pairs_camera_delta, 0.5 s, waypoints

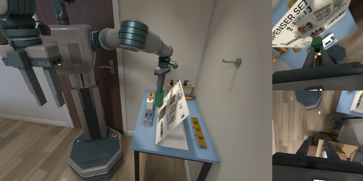R -261 34 388, 2 88 48, 99 5 -13, 52. L 166 -11 886, -4 86 51, -66 37 -66, 23. Base. Camera 1431, -1 -88 -48

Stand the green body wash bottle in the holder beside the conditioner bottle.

L: position x=-72 y=+50 z=-8 rotation rx=+0.4 ry=-26.7 rz=-13.4 grip=-10 | base forward=+0 left=+0 turn_left=+0.0
